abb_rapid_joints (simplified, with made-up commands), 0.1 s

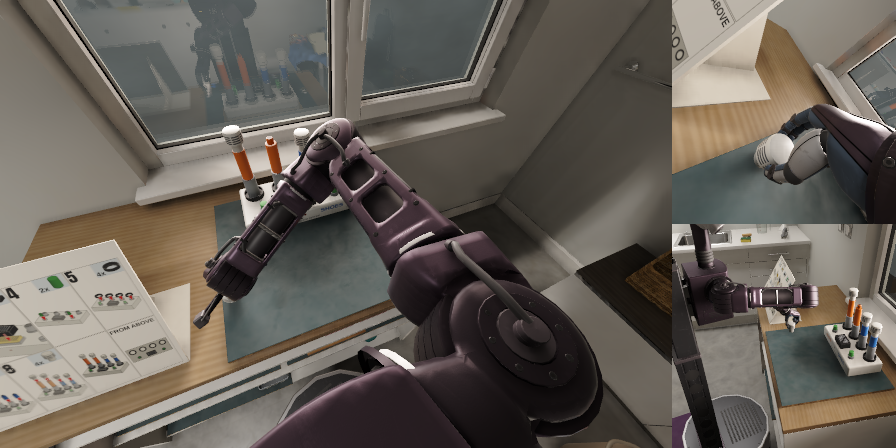R joints 88 20 -121 116 31 -66 104, 460 14 58, 0 0 -100, 96 27 0, 36, tips 13 13 105, 20 63 106, 5 62 105, -8 33 56, -18 32 50. Torso joints 661. Base. Head -37 51. Camera 133 -56 596, 49 -37 -79, -60 -80 0
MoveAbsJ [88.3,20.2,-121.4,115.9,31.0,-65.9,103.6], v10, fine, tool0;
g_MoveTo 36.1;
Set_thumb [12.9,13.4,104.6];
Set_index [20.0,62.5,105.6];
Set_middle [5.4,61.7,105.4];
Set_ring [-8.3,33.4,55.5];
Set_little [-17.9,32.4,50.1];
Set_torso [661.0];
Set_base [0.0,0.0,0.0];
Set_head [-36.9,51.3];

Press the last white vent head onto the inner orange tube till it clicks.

MoveAbsJ [88.7,20.3,-121.3,116.2,31.4,-65.9,103.4], v20, fine, tool0;
g_MoveTo 20.2;
Set_thumb [13.4,28.8,101.6];
Set_index [19.5,56.2,104.0];
Set_middle [5.4,56.2,103.4];
Set_ring [-8.3,33.5,55.1];
Set_little [-17.4,32.5,49.4];
Set_base [0.1,0.0,0.0];
